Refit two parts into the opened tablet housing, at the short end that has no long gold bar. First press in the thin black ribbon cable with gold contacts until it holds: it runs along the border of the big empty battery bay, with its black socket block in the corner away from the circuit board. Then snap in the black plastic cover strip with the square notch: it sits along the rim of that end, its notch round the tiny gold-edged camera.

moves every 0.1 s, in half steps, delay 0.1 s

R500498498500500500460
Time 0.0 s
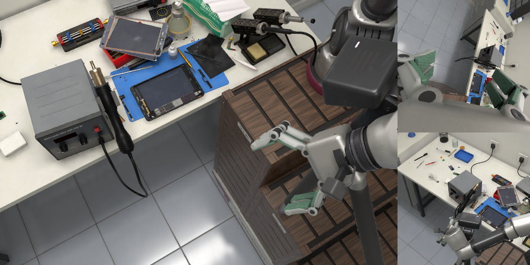C567 R526659297432573502455456578112

R501492492496504500460
R500480482488510499460
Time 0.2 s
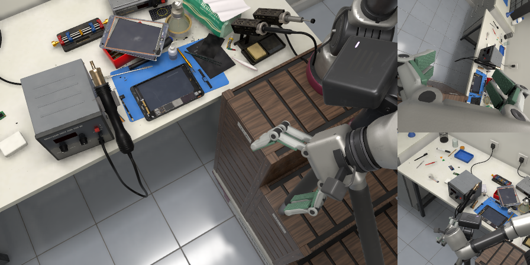C567 R526659296432573502456457579110

R497462464476520500460
R493444447462532499460
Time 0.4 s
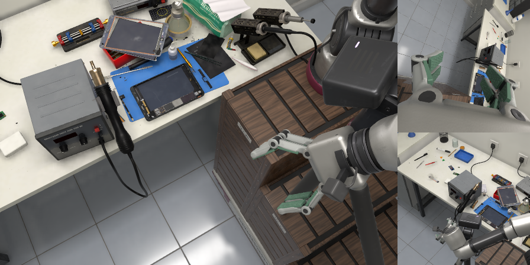C567 R526655293432574500462464585072

R487432439450540498460
R481428444444546495460
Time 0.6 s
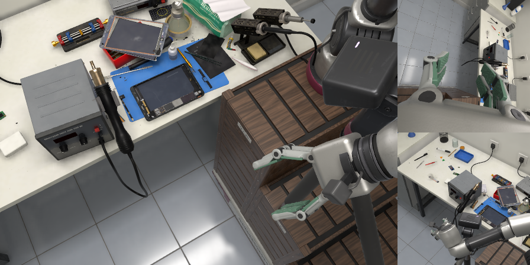C567 R524648286433574497475482595072

R472432457442548493460
R464440473443550489460
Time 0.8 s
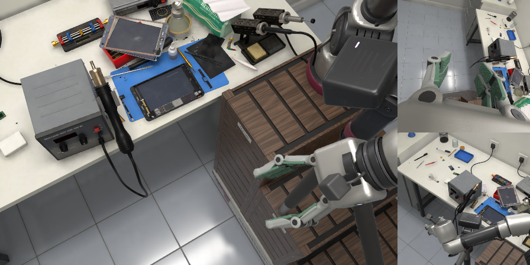C567 R521640281434575493494503600041

R457452488445550487481
R452462500447550485500
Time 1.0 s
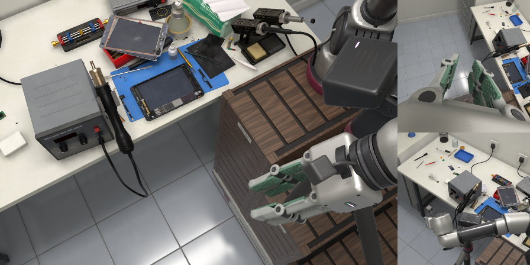C567 R516635280436576490514524596030

R457472504457542488500
R471482506471530491500
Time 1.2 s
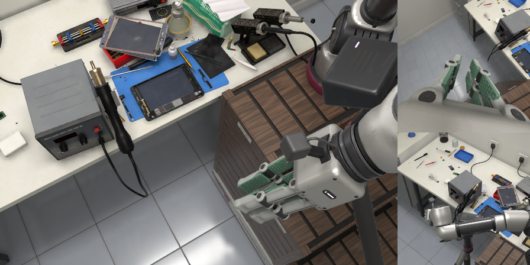C567 R512633280438578488528536589022

R486490505484518495500
hold
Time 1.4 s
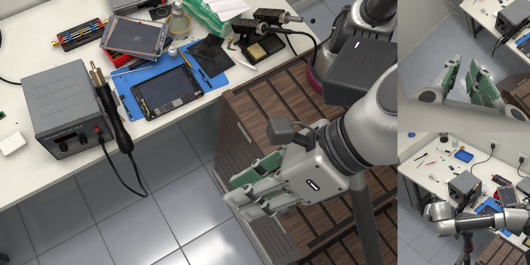C567 R509631281439578487538544581022

R500498500
hold
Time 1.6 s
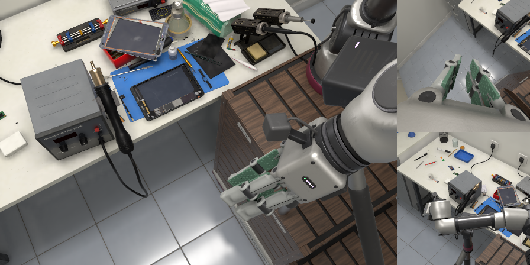C567 R509631281439578487539544581022

R502498500500500500500
hold
R500498500498502500500
R490496503490512497500
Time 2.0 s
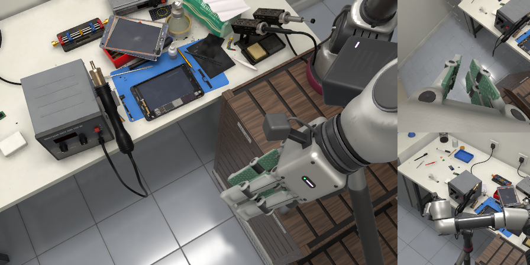C567 R509631281439578487539544581022

R477496510481524492500
R460496521467538485500
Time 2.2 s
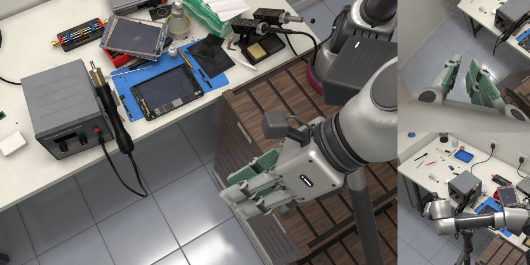C567 R508631281440578486542546578022

R447498528458550478500
R441504533454558476500
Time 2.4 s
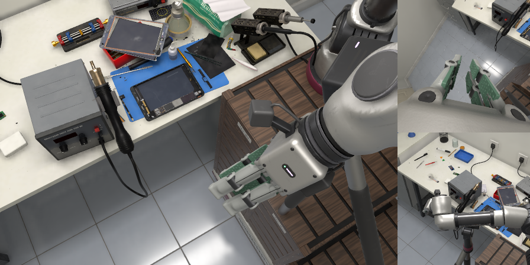C567 R504631283442580485555552566022

R440512539454562474500
R440516543456562474500
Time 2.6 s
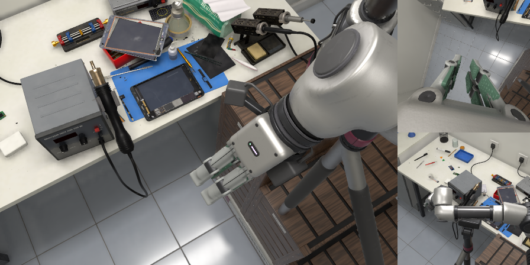C567 R496632288447583483575555535022

R442522545458562472500
R443528549458564472500
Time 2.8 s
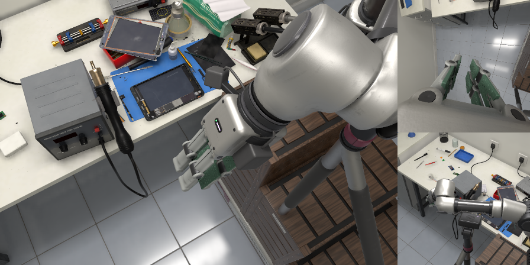C567 R489634293451585481586551507022

R447532552458564472500
R451536554460562470500
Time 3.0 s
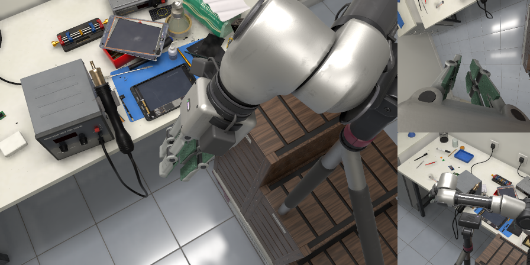C567 R484637297455587479589543485022

R453538556460562470500
R457542558463564469500
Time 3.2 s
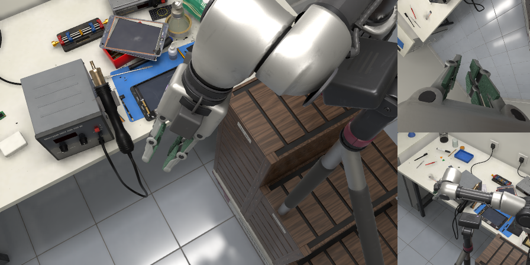C567 R478641303459588476586528458022

R463544561463564469500
R464548565465564469500
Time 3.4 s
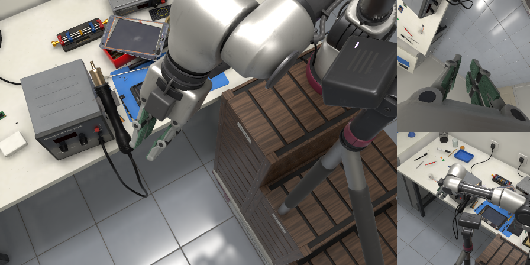C567 R472647312464589471571506430022

R468552567467566467500
R474556570467566465500
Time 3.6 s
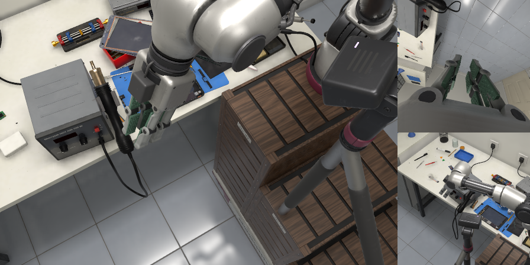C567 R469651317466589468557492418022

R480558572467566467500
R485560577469566467500
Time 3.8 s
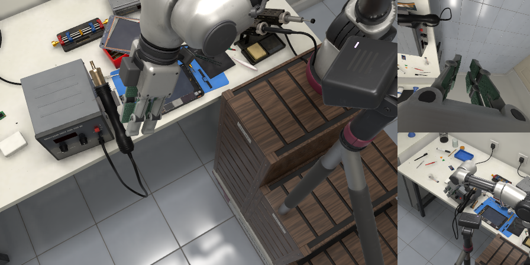C567 R466658325469588465533475409022

R489562579471566465500
R493566582473566464500
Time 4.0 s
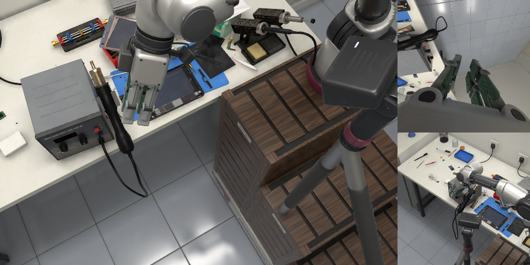C567 R464666336471587460498458409022

R499570584473566464500
R503572585473566466500
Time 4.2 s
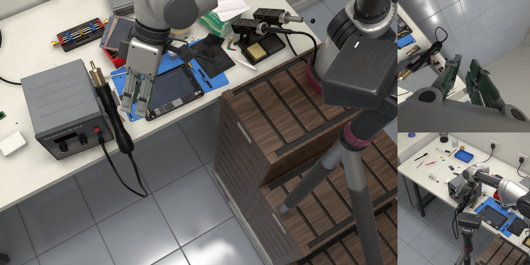C567 R463674345473587458470451418022

R504572587475568468500
R508572587475570468500
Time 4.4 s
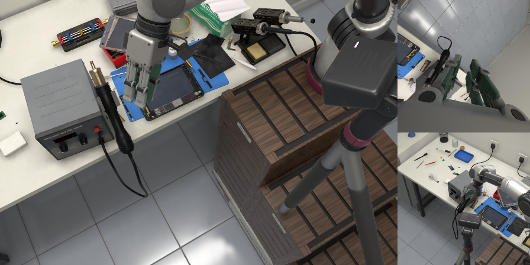C567 R463682354473585455444448435022

R511572585475570468500
R507572583477570470500
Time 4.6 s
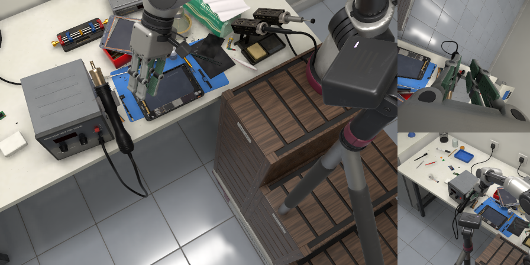C567 R464691364471584454423451458022

R503574581477570470500
R501574576476570472500
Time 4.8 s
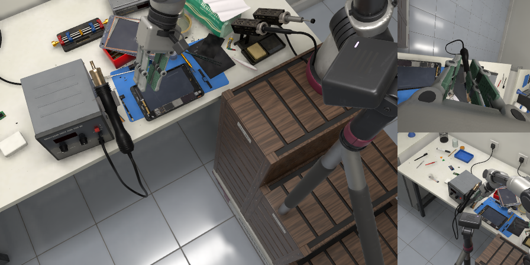C567 R465697371469583454413456478022

R496574572476572474500
R488574567478574476500
